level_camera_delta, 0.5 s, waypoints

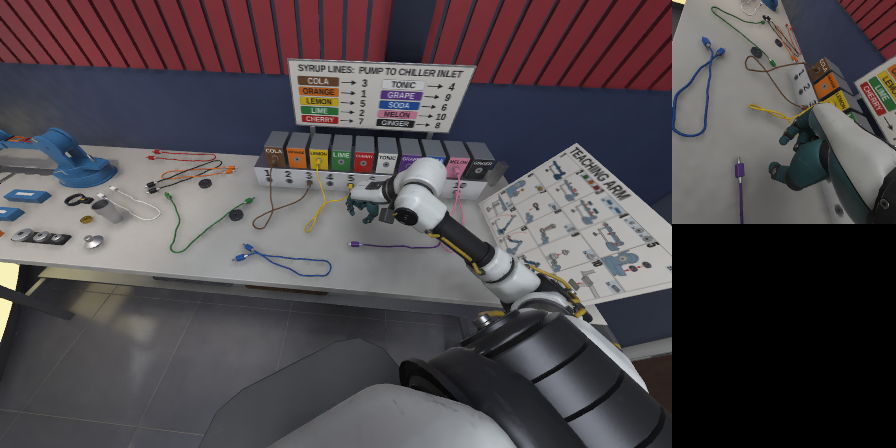R 69 461 420, -7 99 12, -80 -13 58, 16, tips 15 25 124, 16 68 126, 6 44 74, -10 40 66, -21 39 60. Base. Head -25 48. Camera 600, 1 76 65, 100 -1 0

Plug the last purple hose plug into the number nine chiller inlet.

R500549493476555530501t500500500i500500500m500500499r500500500l500500500 B500500500
